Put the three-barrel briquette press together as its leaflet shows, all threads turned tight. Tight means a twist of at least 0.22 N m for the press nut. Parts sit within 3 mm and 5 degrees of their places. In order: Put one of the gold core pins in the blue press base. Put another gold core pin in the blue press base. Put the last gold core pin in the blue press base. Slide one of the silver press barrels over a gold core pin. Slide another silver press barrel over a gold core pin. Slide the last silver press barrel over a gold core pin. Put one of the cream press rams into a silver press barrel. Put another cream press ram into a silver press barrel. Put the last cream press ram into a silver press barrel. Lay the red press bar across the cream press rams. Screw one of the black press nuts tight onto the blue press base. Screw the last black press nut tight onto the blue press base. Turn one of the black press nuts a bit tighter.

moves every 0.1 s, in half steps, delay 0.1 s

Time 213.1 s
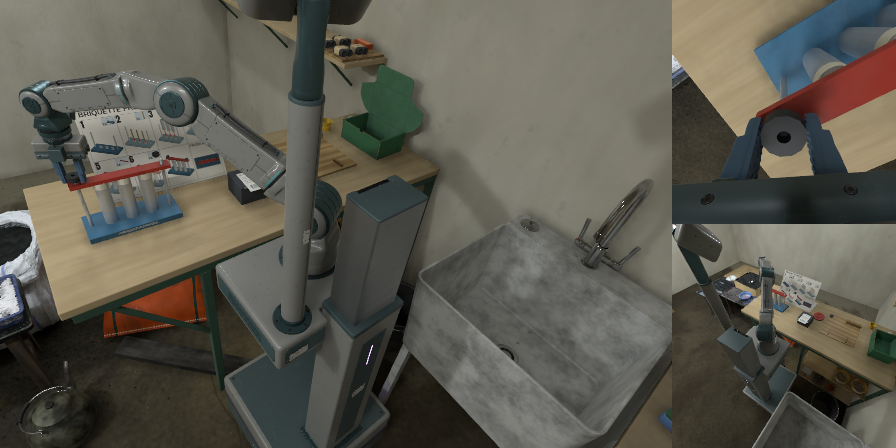C540 R338668473500600500599500510034e424595461

R503498500499624498500
R503498500499624498500
R503498500500626500500
R503498500500626500500
R503498500499624498500
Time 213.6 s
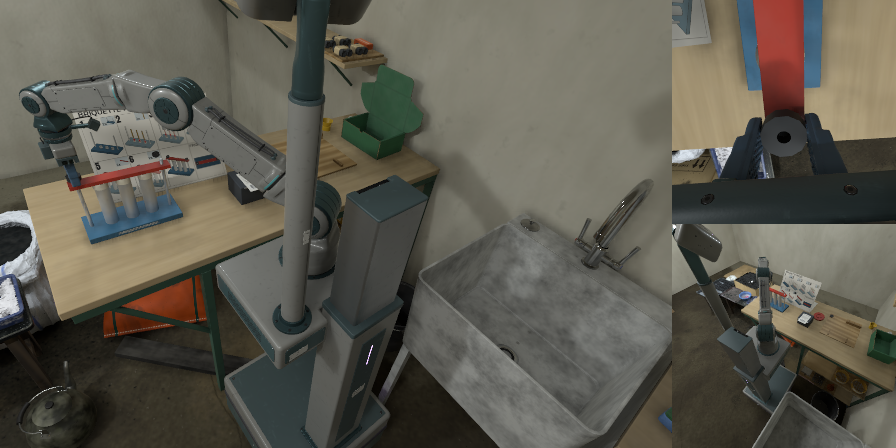C540 R338668473500600500553500415034e423595456

R503498500499624498500
R504498499499624498500
R504498499499624498500e495498472
R503498498499624498500
R503498498500624500500
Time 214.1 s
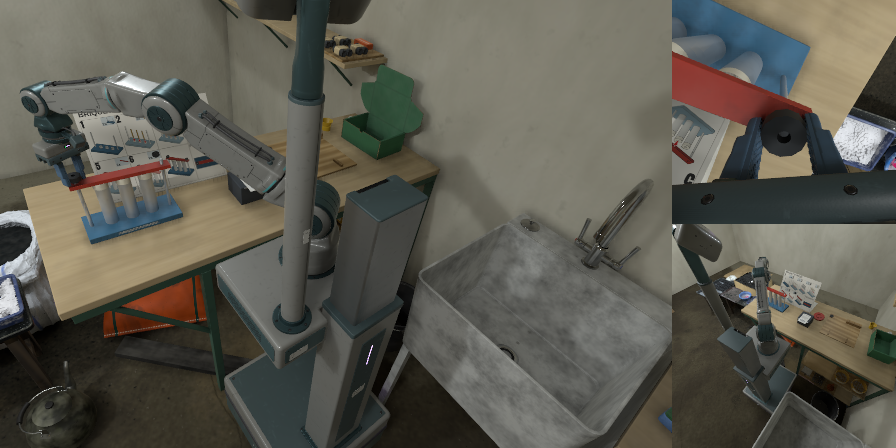C540 R338668473500600499448499414034e422595450

R503498498500624500500
R502498499499624498500
R502498499497626500500
R502498499500624500500
R502498499500624500500
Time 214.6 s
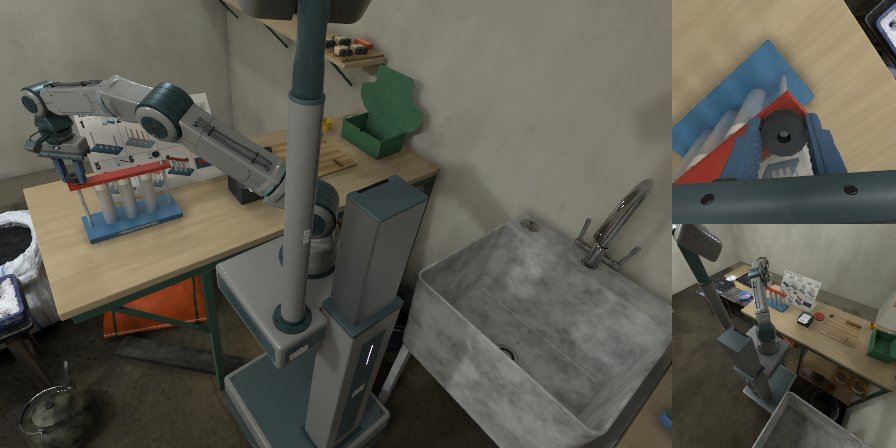C540 R338668473499600499402500519034e421596444

R502498499500624500500
R502498499500624500500
R502498499500624500500
R502498499500610500500
R502498499500586500500
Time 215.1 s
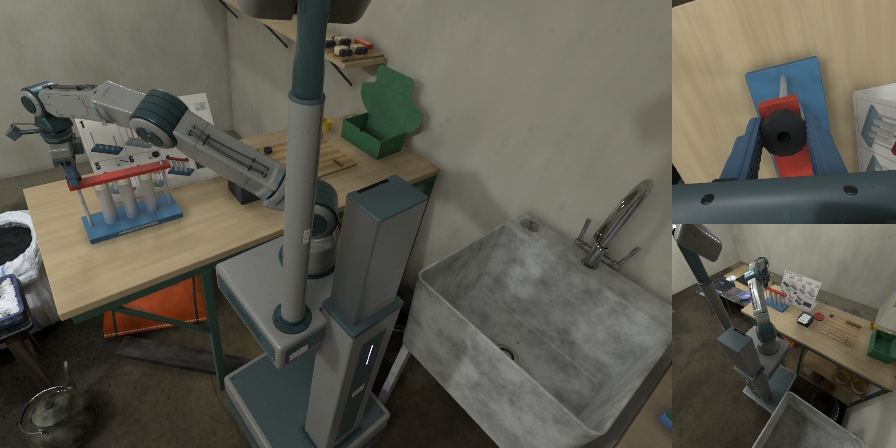C540 R338668473499600500463500593034e420597440

R502498499500556500500
R502498499500526500500
hold
hold
R502498499500500500510
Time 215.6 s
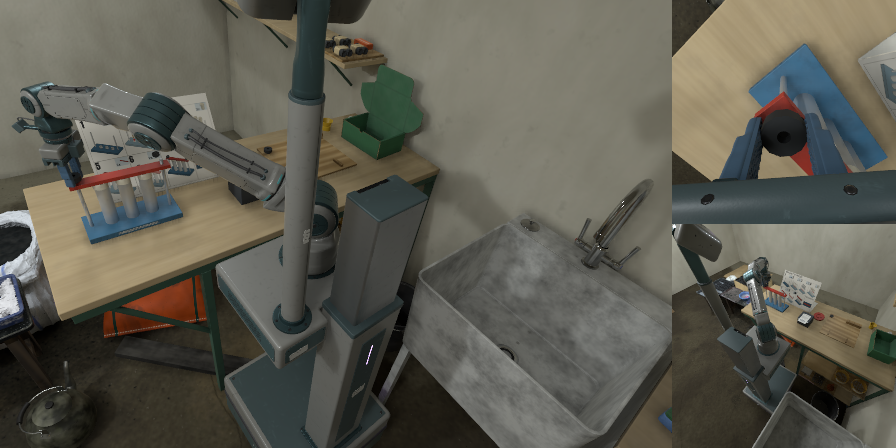C540 R338668473499600500496500600034e419598438

hold
hold
hold
R500500503500494500500
R501500502500474500500
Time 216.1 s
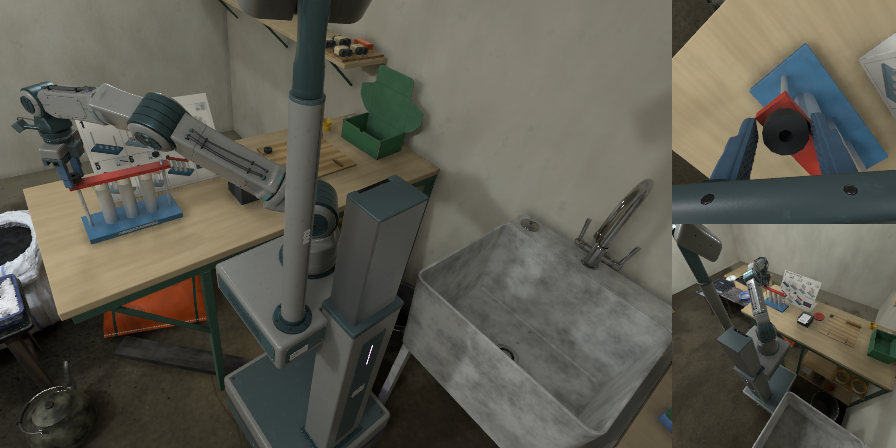C540 R339668472499600500496500600044e419598438

R500500500500448500500
R500500500500416500500
R500500500500392500500e504496512
R501498502500380500500
R500498500500376500500
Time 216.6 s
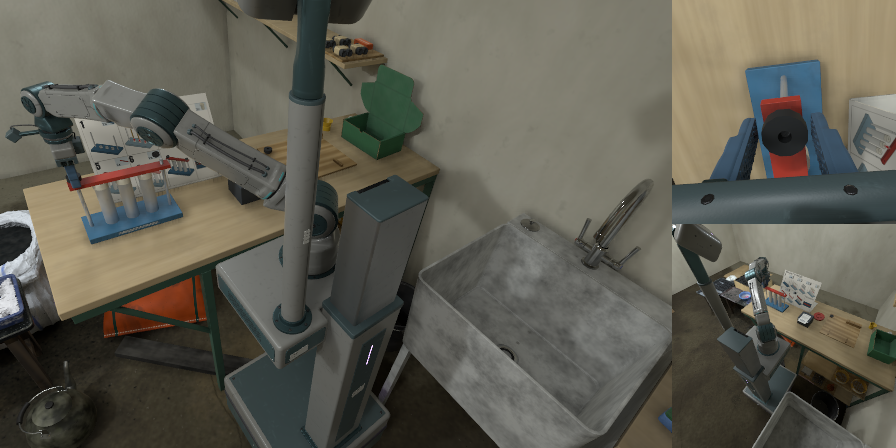C540 R339668473499600500435500576044e420597440

R500498500500376500500
R500500500500376500500
R500500500500376500500
R500500500500376500500
R501500502500376500500
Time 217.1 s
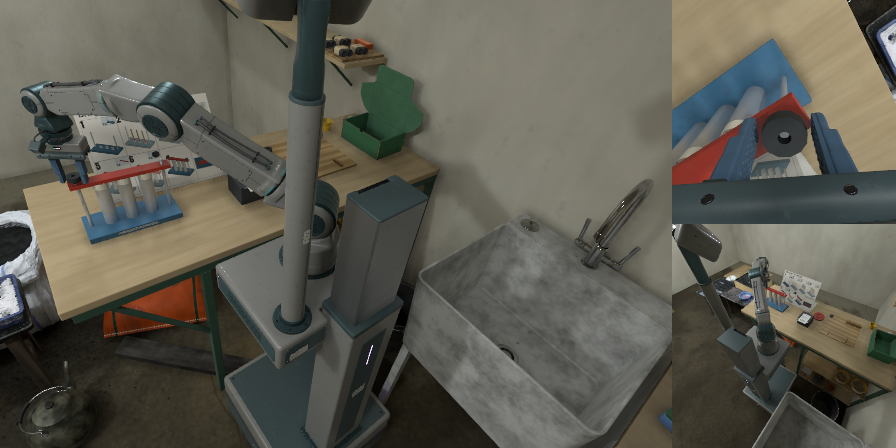C540 R338668473499600499403499475044e421595445

R502500499500376500500
R503500500500376500500
R500500500500378500500
R500500500500378500500
R500500500500376500500
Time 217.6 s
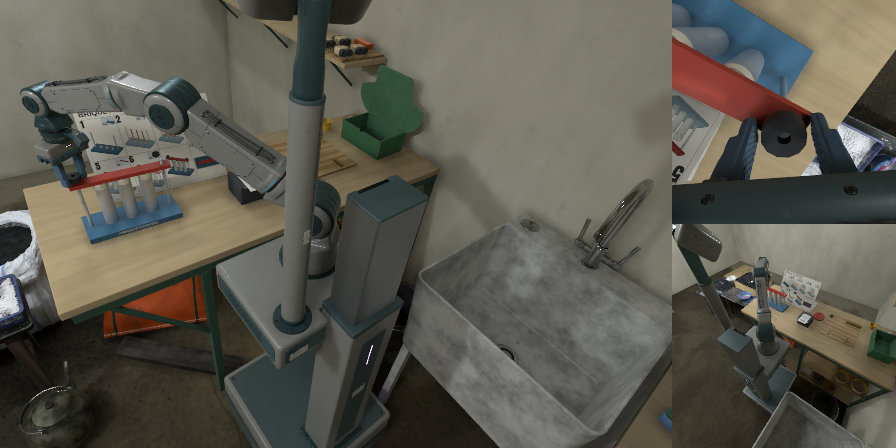C540 R338668473500600499479499402044e423594451

R502500499500376500500
R501500502500376500500e502502513
R501500502500376500500
R500500500500376500500
R500500500500376500500
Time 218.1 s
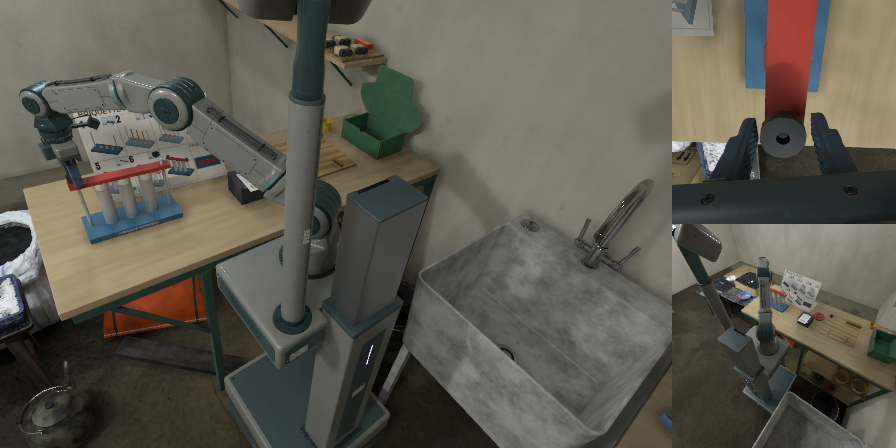C540 R339668473501600499578499438044e423595456

R501500502500376500500
R500498500500376503500
R500498500500376503500
R500500500500376500500
R502502499500380500500
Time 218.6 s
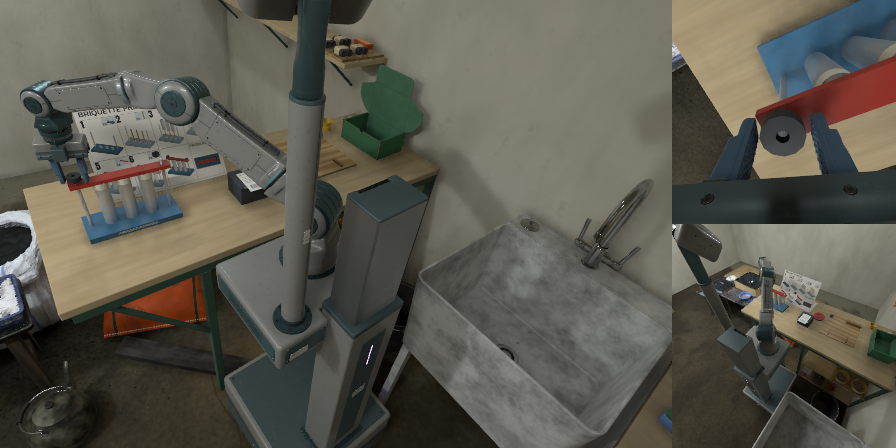C540 R339667473500600500590500543044e425595461

R500502500500402500500
R501498502500428500485
R500500500500460500500
hold
R500500500
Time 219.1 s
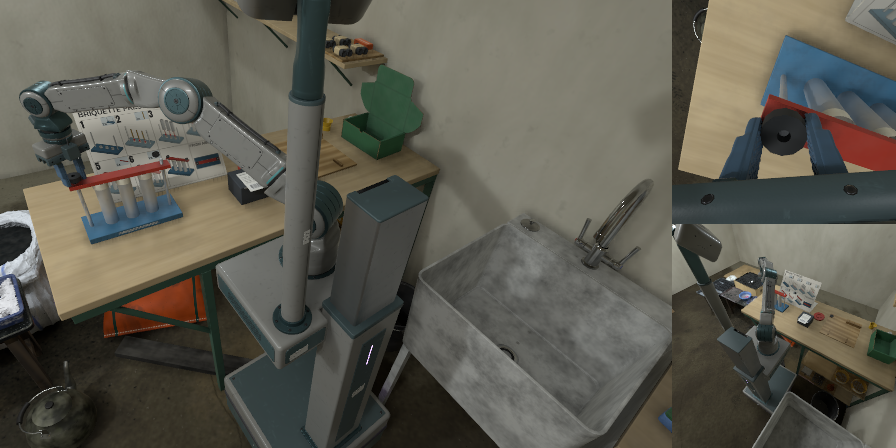C540 R339668473500600500545500589035e425597465

R500500500500504500494
R500500500500526500500
R500500500500552500500
R500500500500584500500
R501500502500608500500
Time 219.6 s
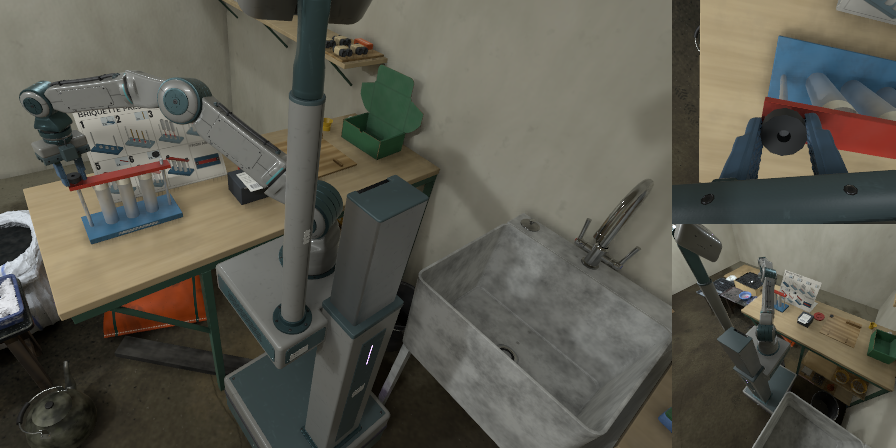C540 R339668473500600500565500576034e425596464

R501500502500622500500
R501500502500624500500
R501500502500624500500
R503500500500624500500
R503500500500624500500
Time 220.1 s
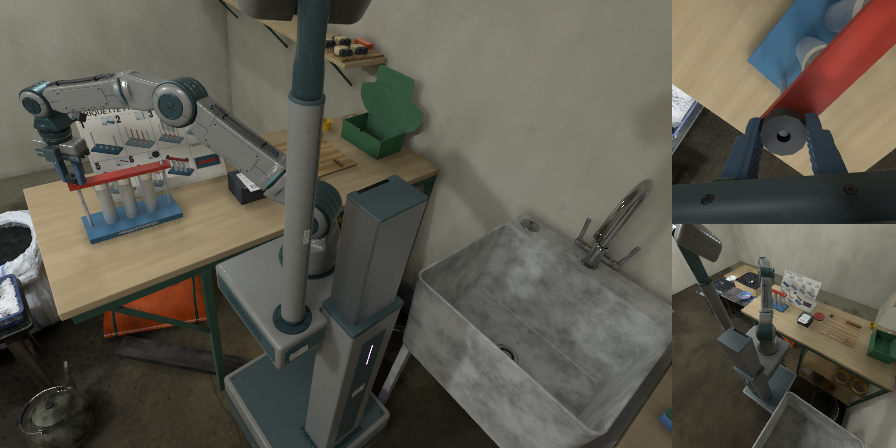C540 R338668472500600499597500478034e424595459

R503500500499624498500
R504500502499624498500
R504500502499624498500
R504500499499624498500
R504500499499624498500
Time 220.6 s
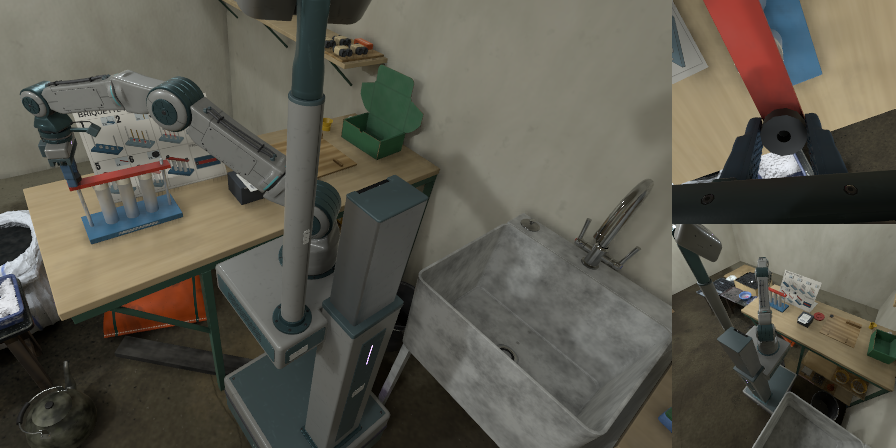C540 R338668473499600499524499403034e423594454

R504500499499624498500e493502473
R504500499499624498500
R504500499499624498500
R504500499499624498500
R503500498497624500500
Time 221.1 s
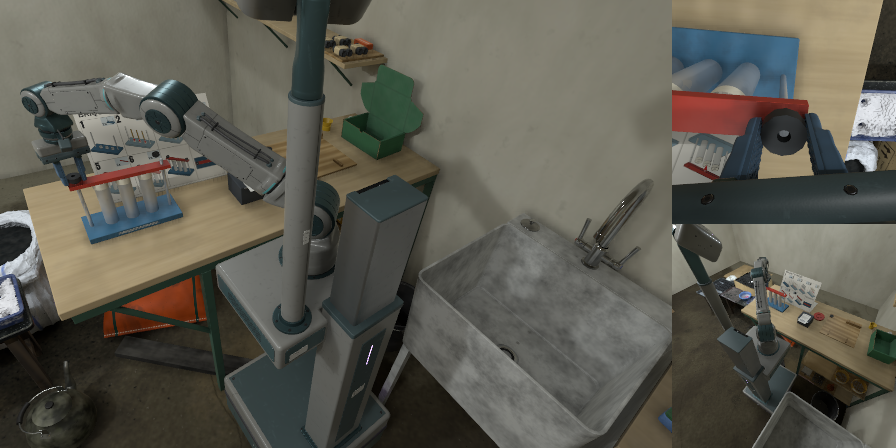C540 R338668473499600500423499436034e422595448

R503500498497624500500
R503500498499624498500
R503500498500624500500
R502500499499624498500
R502500499499624498500
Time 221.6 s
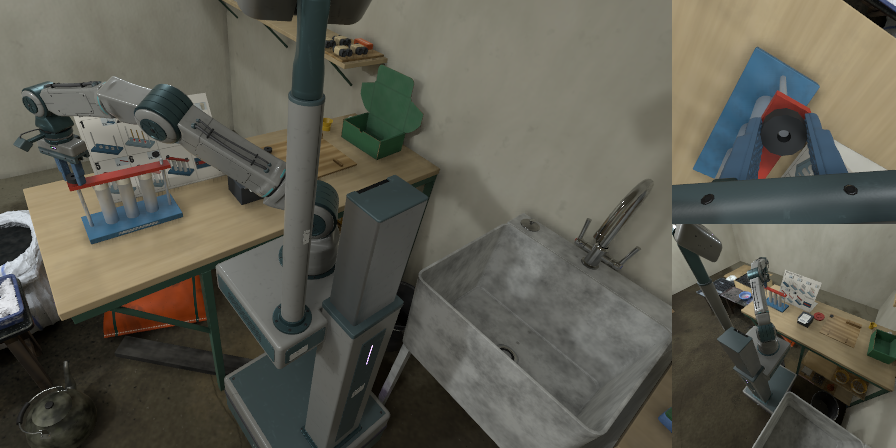C540 R338668473499600499408499540034e421596443

R502500499499624498500
R502500499500620500500
R502498499500600500500
R502498499499574498500
R500498500499540498500
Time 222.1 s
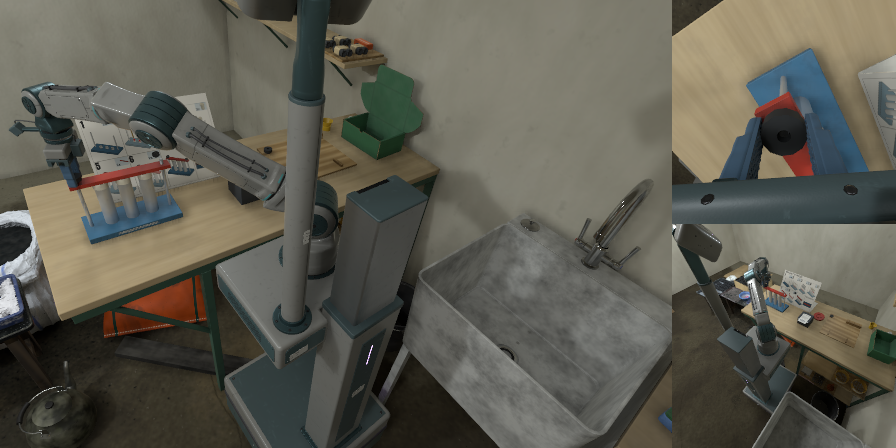C540 R339668473499600500484500599034e420597439

R500498500500514500500
hold
hold
R500498500500500500510
hold
hold
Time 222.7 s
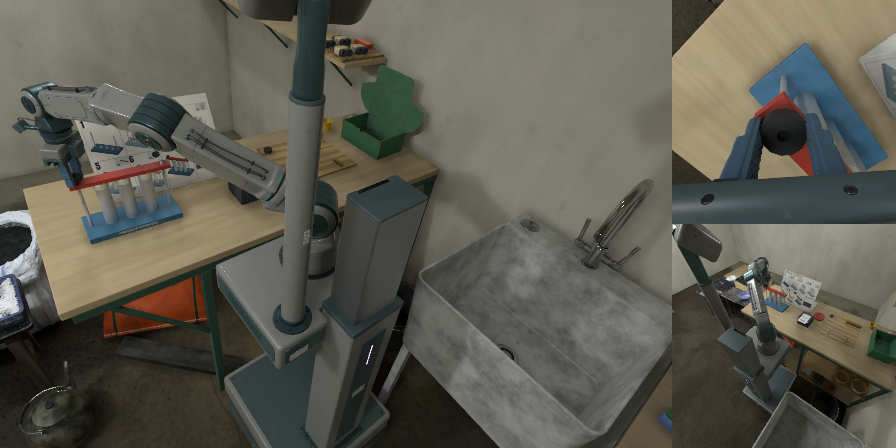C540 R339668473500600500496500600043e419598438

hold
R500502500500496500500
R500500500500474500500e499502496
R500500500500448500500
R502500499500416500500
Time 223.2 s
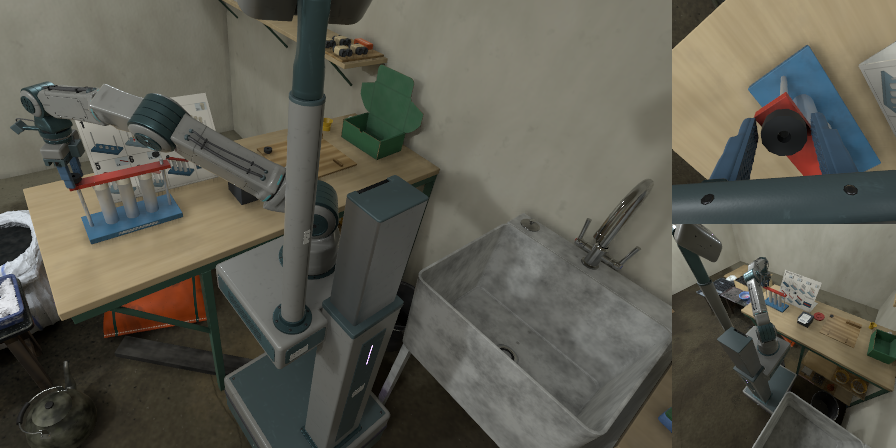C540 R338668473500600500484500599044e419598438

R501500502500390500500
R501500502500378500500
R500500500500376500500
R500498500498376501500
R500498500498374501500
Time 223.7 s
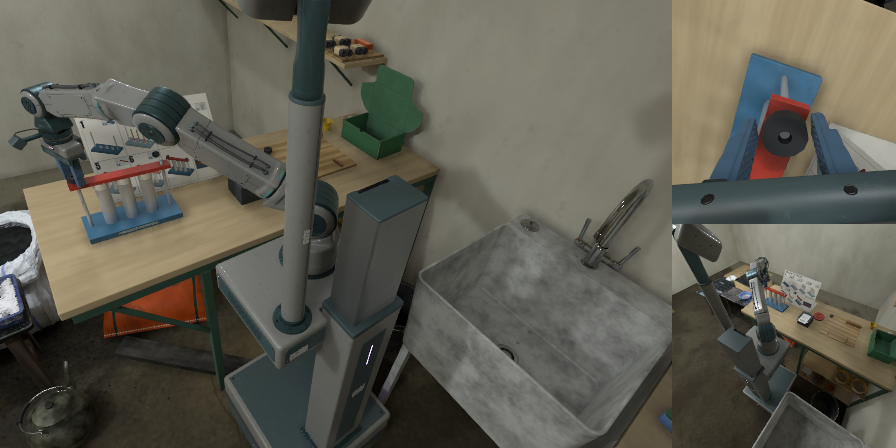C540 R339668473500600500408500540044e420596442

R501500502500374500500
R502500499501376502500
R500500500500376500500
R500498500500376500500
R500500500500376500500
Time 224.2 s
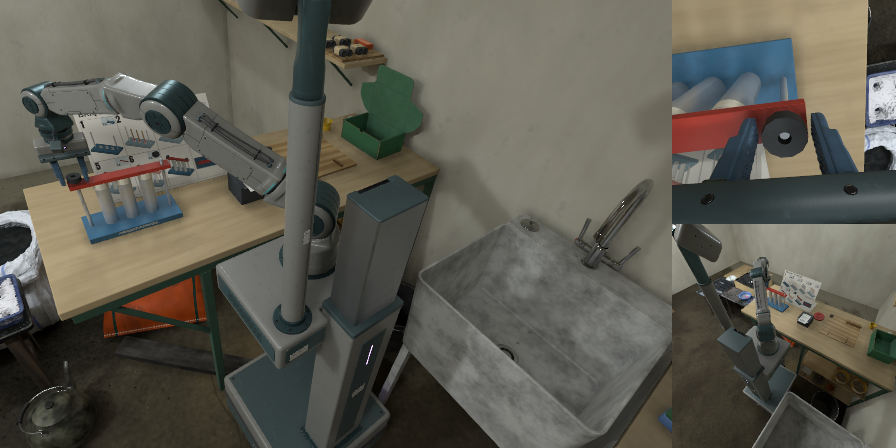C540 R339668473500600499432499427044e422595449

R502500499500376500500
R503500500500374500500
R501500502500374500500
R500500500500376500500
R500500500500376500500
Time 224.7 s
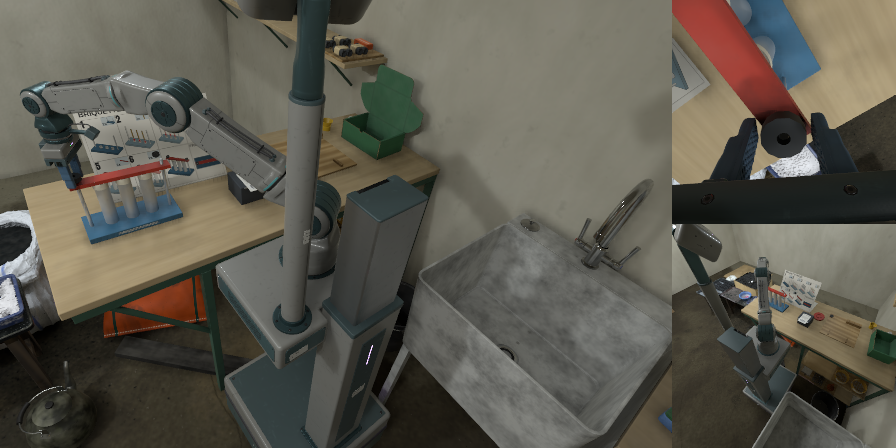C540 R339668473501600499526499403044e423595454

R500500500498376501500e503502515
R500500500498376501500
R500500500501376502500
R501500502501374502500
R501500502500374500500
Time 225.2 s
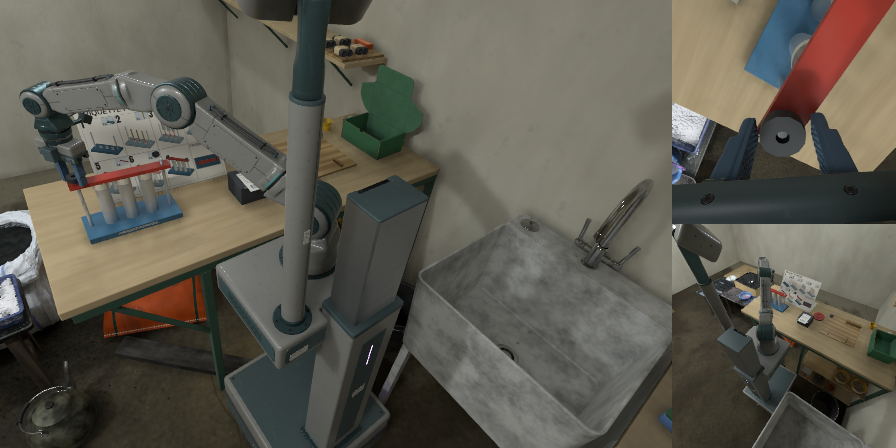C540 R339668473500600500598500480044e424595458

R500500500500376500500
R500500500500376500500
R502500499500380500500
R501500502500400500500
R500500500498426501484
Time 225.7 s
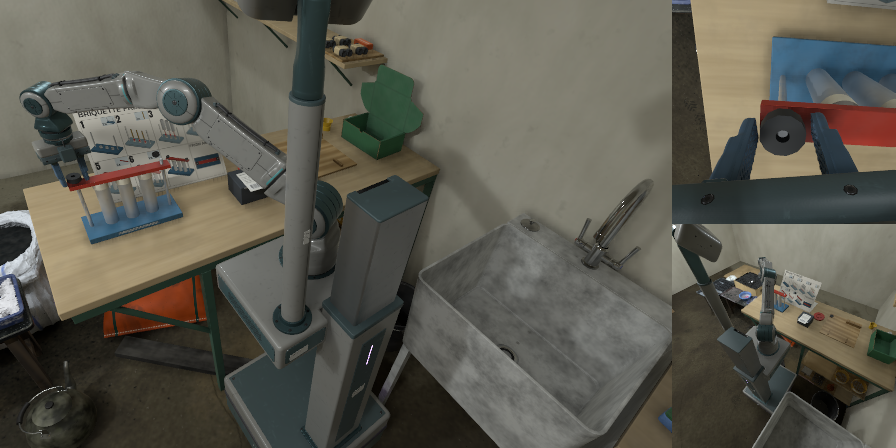C540 R339668473500600500563500578044e425596463

R500500500498460501500
hold
hold
R500500500500504500500
R500500500500524500500
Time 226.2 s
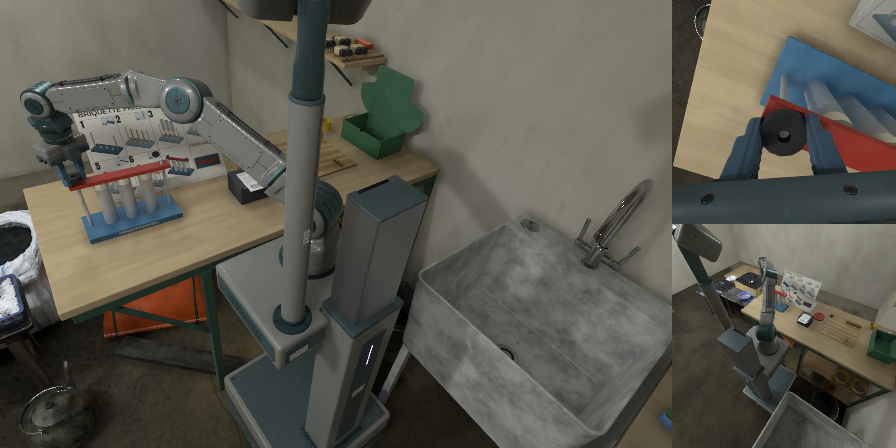C540 R339668473500600500541500591034e425597465

R500500500500552500500
R500500500500586500500
R501500502500610500500
R501500502500622500500
R503500500502624499500
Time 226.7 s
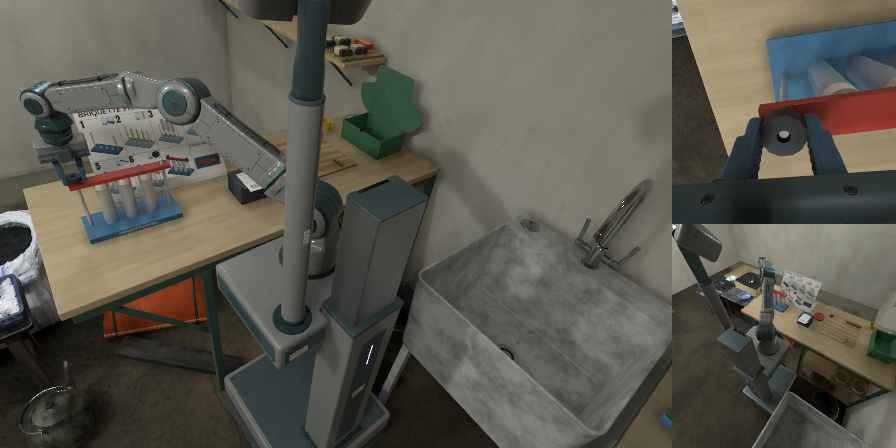C540 R338668473500600500589500546034e425596463

R503500500500626497500
R503500500499626498500
R503500500499624498500
R503498500499624498500
R503498500499626498500
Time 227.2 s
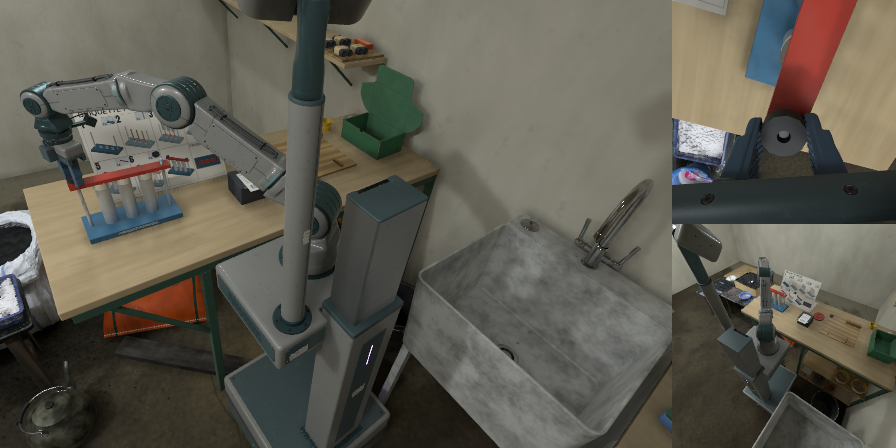C540 R338668473500600499580500440034e424595458

R503498500499626498500
R504498499499624498500
R504498499499624498500
R504498499498626497500e493504473
R504498499497626500500
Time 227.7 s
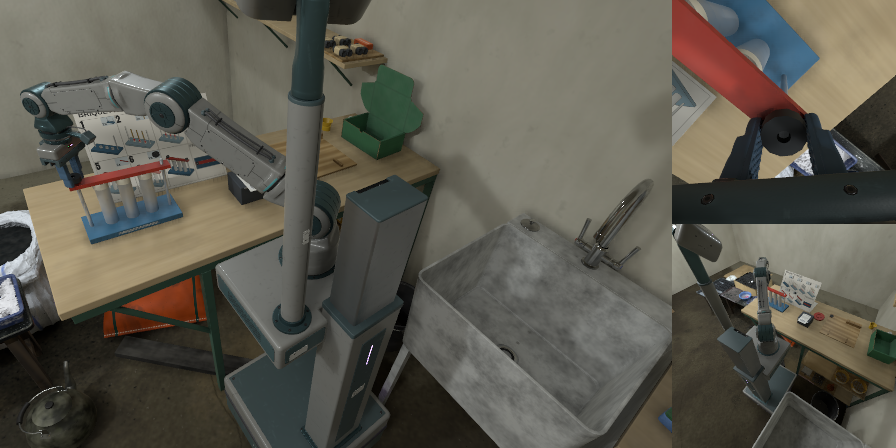C540 R338668473499600500481500402034e423594452

R504498499497624500500
R504498499497624500500
R503498498499624498500
R503498498499626498500
R503498498500626500500
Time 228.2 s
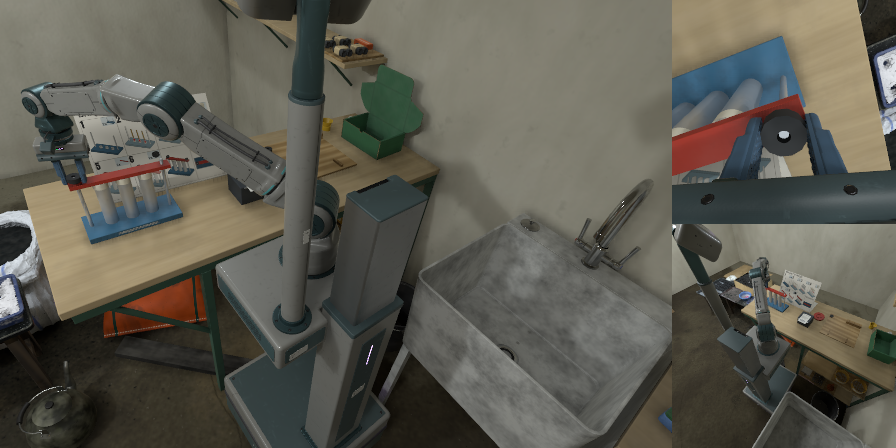C540 R338668473499600499401499485034e421595445

R502498499500624500500
R502498499500624500500
R502498499500624500500
R502498499500626500500
R502498499500622500500
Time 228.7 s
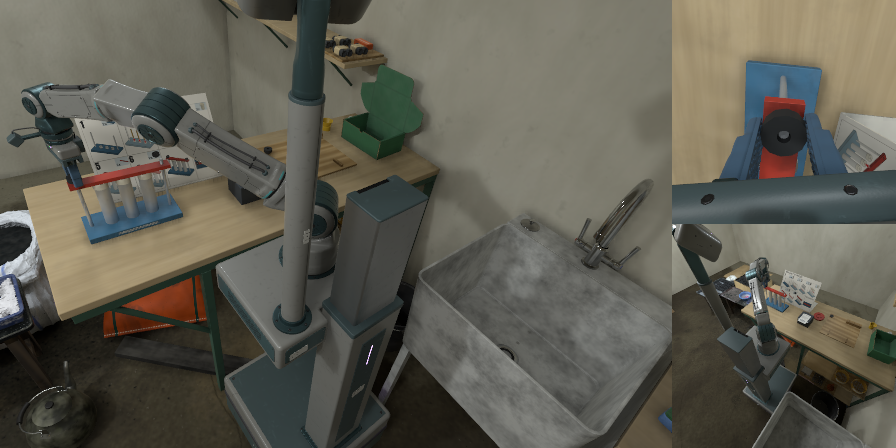C540 R339669473499600500434500575034e420597441

R502498499500600500500
R502498499498572501500
R500498500498540501500
hold
hold
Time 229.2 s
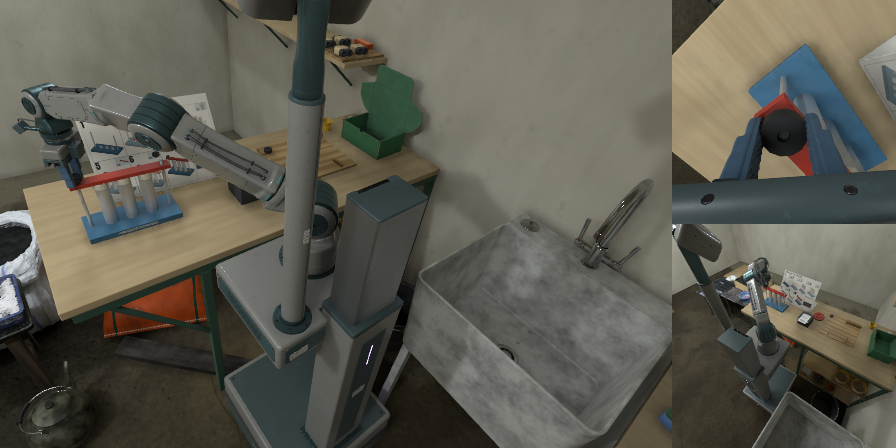C540 R339669473499600500496500600034e419598438

hold
R500498500500500500510
R500498500500500500509
hold
hold
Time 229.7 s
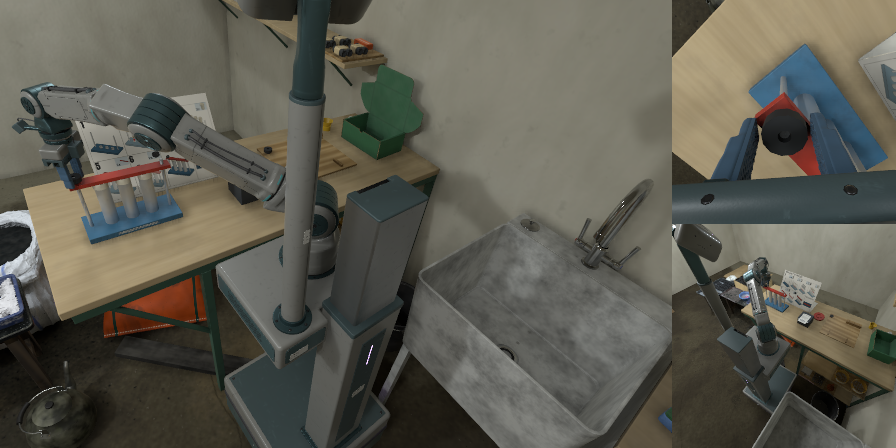C540 R338668473499600500496500600043e419598438

R502492499
R502478499
R507464507500496500500
R518458522500490500500
R534464545500476500514e518470515
R553474568499460498500e527464520
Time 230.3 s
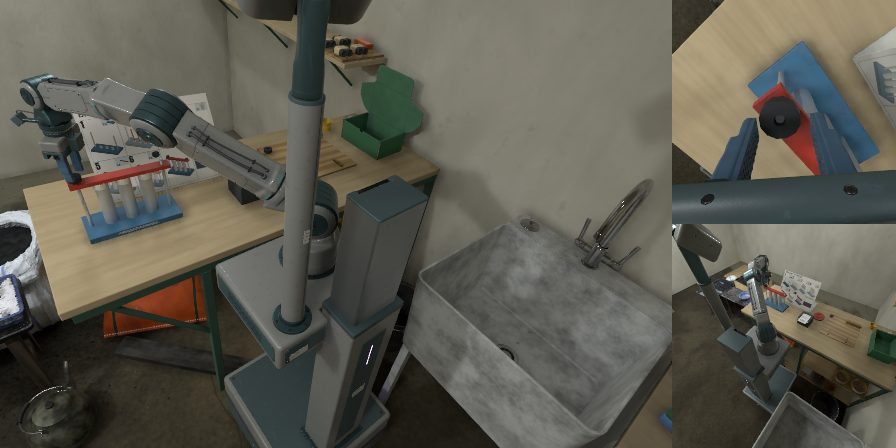C540 R340662474499600500492500600043e421595439

R567488585499448498500
R573498593500440500500
R573506593500434500500
R571510592500430500500
R569516588500426500500
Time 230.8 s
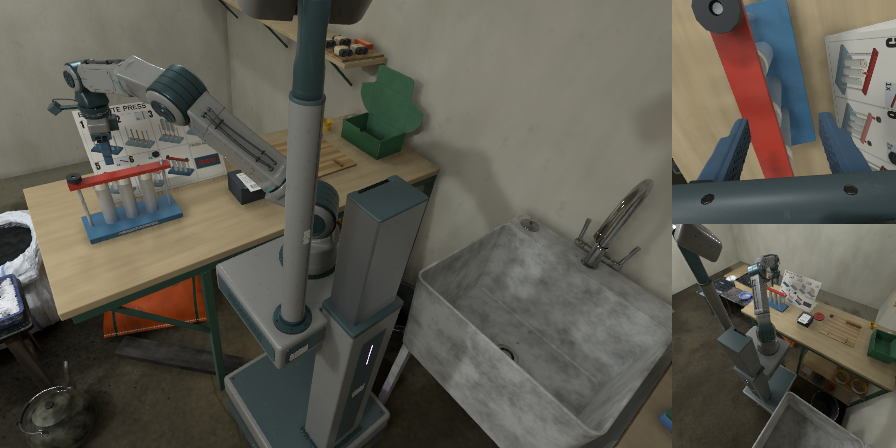C540 R358660498499600500443500582057e430584450

R570520586500424500500
R568522584500424500500
R566524581500424500500
R565524579502424499500
R561524577502424499500
